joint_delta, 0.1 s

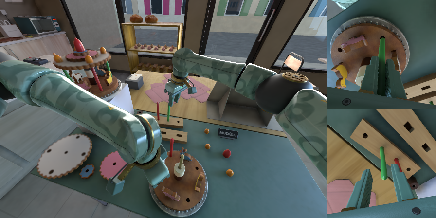R joints 102 10 -92 58 123 -98 32, 627 -50 181, 10 11 -99, -71 70 0, 31. L joints 114 19 -106 133 108 -80 81, 314 23 149, 8 -13 -99, 84 55 -1, 11. Torso joints 292. Base. Head 0 41. Camera 169 0 535, 75 0 -66, 0 -100 0

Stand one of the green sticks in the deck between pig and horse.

L493498494500488502503497 B500500500
